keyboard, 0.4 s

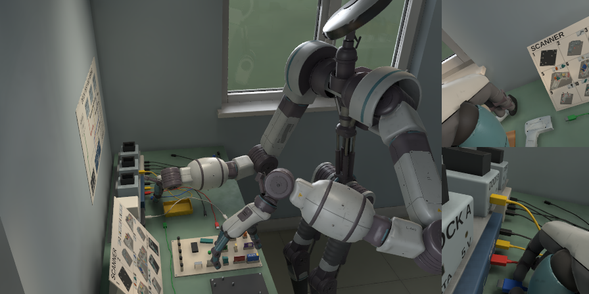R -303 1166 1597, -36 93 5, 2 -4 100, 3, tips 24 41 133, 27 72 136, 9 55 79. L 54 859 911, 0 100 0, 89 0 46, 119, tips 21 14 152, 30 -130 154, 6 -130 154. Base. Camera 1911, 0 49 87, 100 -1 0

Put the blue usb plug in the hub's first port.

R> a18 r1 s3 e2 x3
